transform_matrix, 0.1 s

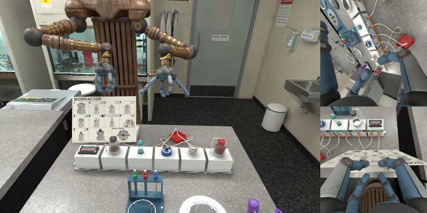R 542 52 307, 54 0 -84, -60 -70 -38, 45, tips 0 -32 179, 32 0 179, 0 33 179, -32 0 179. L 676 456 337, 57 4 -82, -76 -35 -55, 35, tips 0 28 163, 146 0 157, 0 -27 163, -145 0 158. Base. Camera 1704 433 812, -88 -1 -47, -2 100 2
right matrix: 0.594 -0.598 0.538 0.542 -0.710 -0.704 0.003 0.052 0.377 -0.384 -0.843 0.307; gripper: 0.045; thumb: 0.000 -0.032 0.179; index: 0.032 0.000 0.179; middle: 0.000 0.033 0.179; ring: -0.032 0.000 0.179
left matrix: 0.311 -0.762 0.568 0.676 -0.936 -0.349 0.044 0.456 0.164 -0.545 -0.822 0.337; gripper: 0.035; thumb: 0.000 0.028 0.163; index: 0.146 0.000 0.157; middle: 0.000 -0.027 0.163; ring: -0.145 0.000 0.158
base: 0.000 0.000 0.000

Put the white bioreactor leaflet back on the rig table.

right matrix: 0.608 -0.611 0.507 0.532 -0.707 -0.707 -0.004 0.053 0.361 -0.356 -0.862 0.327; middle: 0.000 0.032 0.179
left index: 0.146 0.000 0.158
